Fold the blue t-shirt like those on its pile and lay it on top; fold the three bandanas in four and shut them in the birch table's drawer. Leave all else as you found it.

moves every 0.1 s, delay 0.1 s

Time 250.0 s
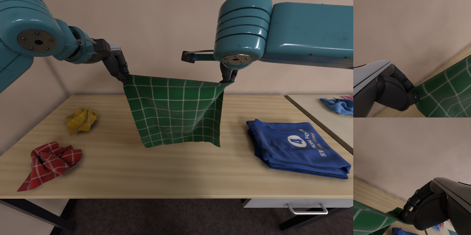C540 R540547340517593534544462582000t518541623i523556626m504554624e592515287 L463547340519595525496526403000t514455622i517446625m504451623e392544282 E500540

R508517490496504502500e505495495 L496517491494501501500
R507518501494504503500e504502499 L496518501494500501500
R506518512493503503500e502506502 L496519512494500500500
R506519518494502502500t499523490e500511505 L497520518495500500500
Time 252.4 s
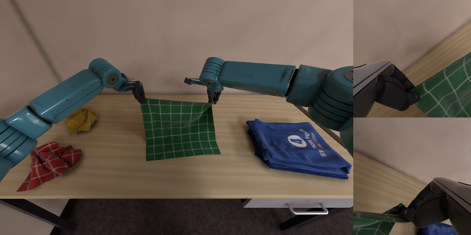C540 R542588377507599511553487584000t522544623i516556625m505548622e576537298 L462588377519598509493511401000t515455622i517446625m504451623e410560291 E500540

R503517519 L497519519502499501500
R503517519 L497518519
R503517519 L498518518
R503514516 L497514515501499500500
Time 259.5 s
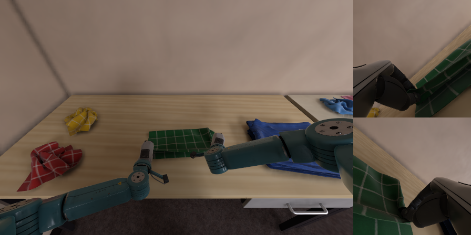C540 R548636350516591537538460583000t522544623i516556625m504548622e589561293 L471636345495579561507562421000t516456623i517446625m504451623e409599265 E500540

R502502498
Rt495515493i504484494m500501500 L499501498t501485493i503514494m500501499
R502501499t494502499i504493498m500506502 L499500498t500497499i503505498m500496501
R501500498t492489502i504505500m500509502 L499499498t499511501i502494500m500487502
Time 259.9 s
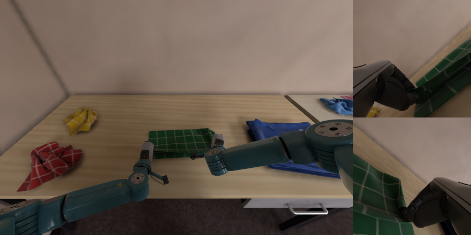C540 R549636350516591537538460583000t524544623i519556626m504548622e589561293 L470636344495579561507562422000t517456623i519446625m504451623e409599265 E500540

R501499498t490492502i502501500m500508503 L499498498t497507501i501497500m500492502
R501498498t488486501i501508500m500511502 L500498498t497513501i502492500m500490501e498498502
R500498498500499500500t495495500i500503500m500505501 L501498498t499505501i501496501m500497501
Rt499493500i500507500m500508500 L501498498t500508500i500492500m500493500
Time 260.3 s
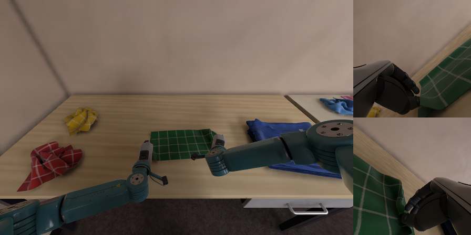C540 R549636349516591537538460583013t514532624i521561626m504560625e590561292 L470635343495579561507562422012t515467624i521440625m504440625e408599265 E500540

R500499499t502493500i500507500m500508500 L500498499t500508500i500492500m500492500
Lt500507500
Rt501496500i500504500
hold
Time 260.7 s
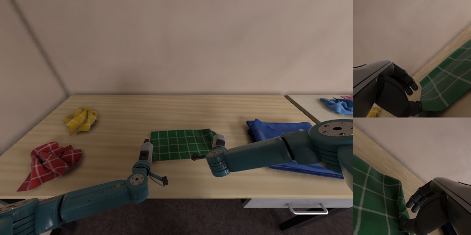C540 R549635348516591537537460584028t515525624i521568625m504569625e590561292 L470634343495579561507562421028t515475624i521432625m504432625e408599265 E500540

hold
hold
R500498496t500499500m500501500 L500498496i500499500m500499500
R501496492t500498500i500502500m500502500 L499496491t500501500i500498500m500498500
R503492487 L498495485
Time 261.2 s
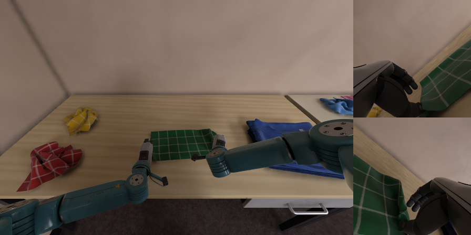C540 R549634347516591537537460584031t515524624i521570626m504570625e591560292 L470634341495579561507562422031t515476624i521430625m504430625e407599264 E500540

R504490484t500498500 L497493483t500502500i500498500m500498500
R506489485499498500500m500501500e512490496 L495491484498502501500
R508488487498496500500i500501500m500501500e516486495 L491488487496504501500
R510487489497493500500t500499500 L488487491495507501500
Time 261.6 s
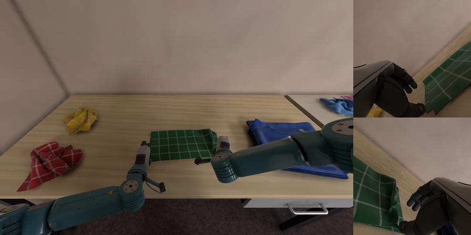C540 R552630341515592537535461585034t515522624i521571626m504572625e596556290 L468630335496580559504560420034t515478624i521428625m504428625e402597261 E500540

R512486491497491501500i500501500m500501500 L486486494494509500500t500501500i500499500m500499500
R513485492497491501500e529487482 L485485496493510501500e471472498
R512485491496491501500t500499500i500501500m500501500e530491479 L484484495492510501500t500502500m500499500e472470498
R512485492496491500500 L484484495492510501500e473471496
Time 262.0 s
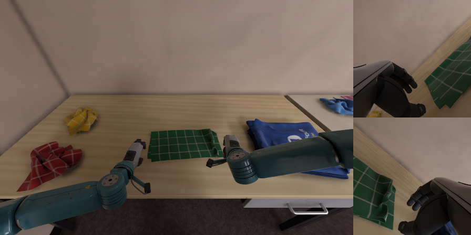C540 R556624337509594534524465591036t515522624i521572626m504573625e608551283 L462624332503586551492552415036t515478624i521427625m504427625e390587260 E500540

R512486492496490501500t500498500i500501500m500501500 L485485495493510501500i500499500m500499500e475472494
R512485492497490501500e526489475 L485485496493510501500
R513485491497491501500i500501500m500501500e527495471 L485485496493510500500t501501500i500499500m500499500
R513485492497491501500 L485485495493509500500
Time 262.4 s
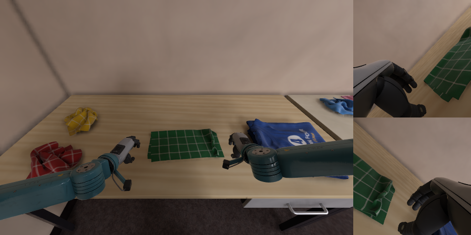C540 R561618333504595530511470595038t515520624i521573626m504573625e619547273 L456618330508591542479542412038t515480624i521427625m504426625e380575257 E500540

R512486493496491501500i500501500m500501500 L485485496493509501500i500499500
R510489493497492501500 L488487497494508501500t500501500
R507492495498495500500 L491491497496506500500
R504495497499497500500 L496496498498503500500
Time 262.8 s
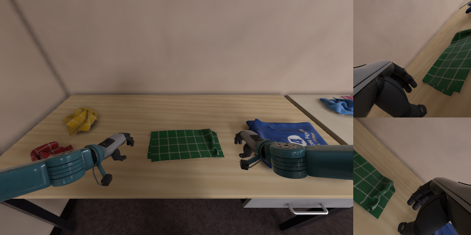C540 R565613330500596526501474596039t515520624i521574626m504574625e626544264 L451613328512594533468535412040t515480624i521426625m504426625e374565254 E500540

L498499500
hold
hold
R497502503t500499500 L504501503499501500500
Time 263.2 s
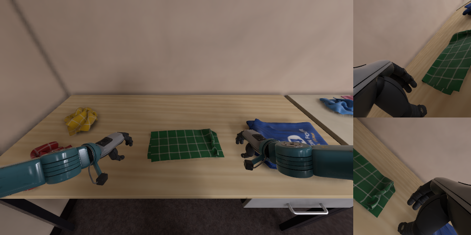C540 R566612330500597526500474597039t515520624i521574626m504574625e626543263 L450612328512594532468534412040t515481624i521426625m504426625e374565253 E500540

R494503505499500500500t500498500i500501500m500501500 L508503507498502501500t500499500
R491505508498500500500 L513505512498503501500i500501500
R488506509497499500500t501498500i500502500m500502500 L516506515497503501500i499500500
R487507510497499500500 L519507516497504502500t500496500i500503500m500502500
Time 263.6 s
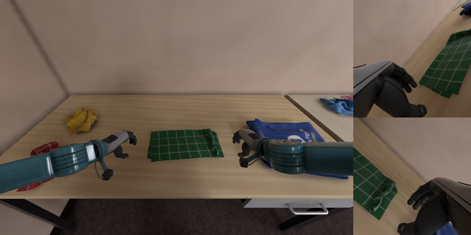C540 R562614333500597524499476597042t515518624i521575626m504575626e623544268 L455614332512595529464531412039t515480624i521426625m504426625e378567259 E500540

R487507510497499500500t500498500i500502500m500502500 L519507516497504502500t500499500i500502500
R488507510498499500500t500498500 L519507516497504502500t500497500
R488507510498499500500t500498500i500502500m500502500 L518506516497504501500t499500500
R487507511498499500500e486498516 L518507516497505501500
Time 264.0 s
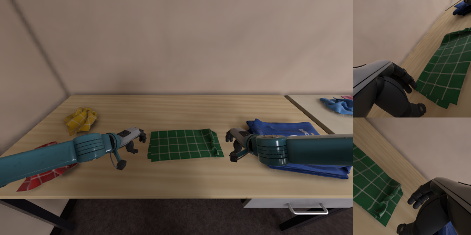C540 R557617337500598520498480598046t515516624i521577626m504578626e618544274 L463617338511597523458526413034t515477624i521428625m504428625e385569268 E500540

R487507511497499500500t500498500i500502500m500502500 L518507516498505501500e517498520
R487506511 L519507516498504502500i500501500m500501500e519498520
R487507510498499500500t500498500i500502500m500502500 L519506516497504502500t500499500i500502500
R487507510497499500500t500498500 L519507516497504502500t501496500
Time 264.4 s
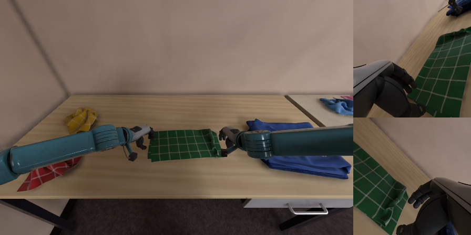C540 R551621341499599517496483599050t515514624i521579626m504580626e612544281 L471621345510598519452521415034t515478624i521429625m504429625e393569277 E500540

R488507510497499500500t500498500i500502500m500502500 L518507516497504501500t500498500m500501500
R488507510498499500500t500498500 L518506516497504501500t500497500i500502500m500502500
R488507510498499500500t500498500i500502500m500502500 L518506516497504501500t500501500i500499500m501500500
R487507510498500500500 L519507516497505502500i500501500m500501500
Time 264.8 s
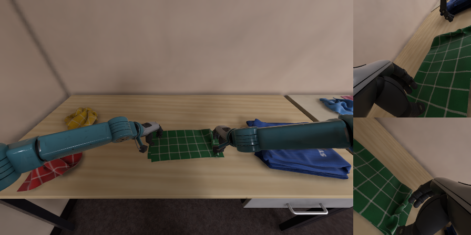C540 R546624346499599512495488599054t515512624i522581626m504582626e606545285 L480624353509599513445516418030t515475624i521430625m504430625e402568284 E500540

R487508510497500500500 L518509515497504502500t500501500
R488511510497500500500 L518511512497504502500i500501500
R489513509496500500500 L518514508496504503500
R488515509496500500500 L518516507496505504500
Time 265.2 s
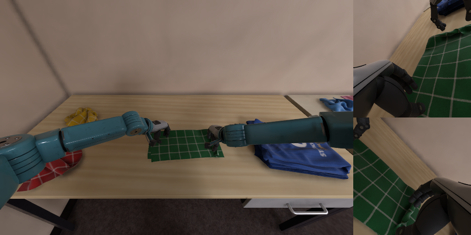C540 R541629350499600507495493600055t515512624i522582626m504582626e599547290 L487629357505600507440509421030t515476624i521431625m504430625e413568290 E500540

R488515509496499500500 L518517507496504504500
R491516508e484506508 L516518506496503503500
R493516505498500500500 L512519505497503502500
R496514502 L507517503
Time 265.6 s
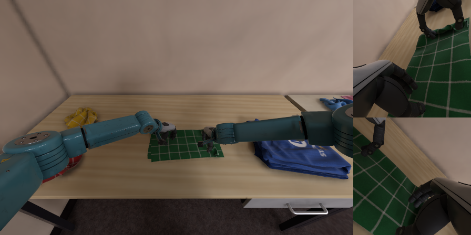C540 R537635352500600502495498600055t515512624i522582626m504582626e593550293 L493637359502600501436502424030t515476624i521431625m504431625e424570293 E500540

R499510501 L503514501
R500505501
R500502500 L500503500
hold
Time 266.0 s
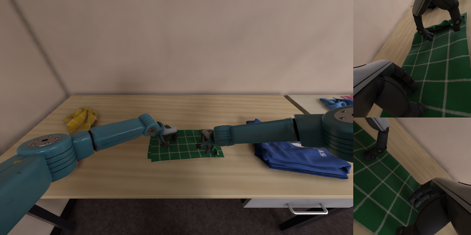C540 R537637353500600503495497600055t515512624i522582626m504582626e592552293 L493639359502600502436502424030t515476624i521431625m504431625e426572293 E500540

hold
R502503500
R503504500
R507504500 Lt500499500
R510503501
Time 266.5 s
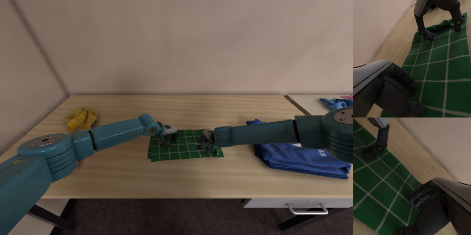C540 R538639352500600503495497600055t515512624i522582626m504582626e592553293 L493639359502600501436502424030t515476624i521431625m504431625e426572293 E500540

R512502500
R513501500 Lt501499500
R513501500
R513501501
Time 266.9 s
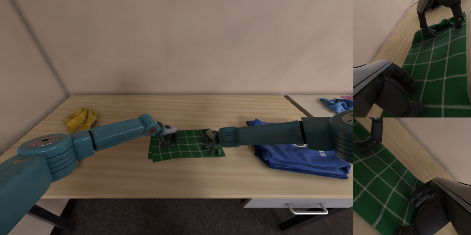C540 R543639352500600502495498600055t516512624i522582626m504582626e596553291 L493639359502600501436502424030t515475624i521431625m504431625e426572293 E500540

R513501501
R513500500t498499500
R514500500
R513501500t497499500e506496497
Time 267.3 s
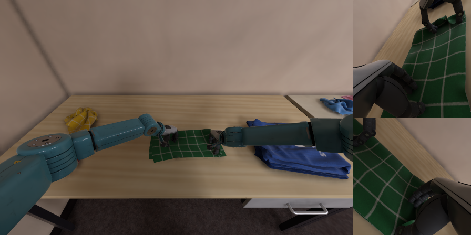C540 R549639352500600502495498600056t516511624i522582626m504582626e599552289 L493639359502600501436502424030t516475624i521431625m504431625e426572293 E500540

R513501501
R513500501
R513500500 Lt499500500
R513501500 Lt499501500
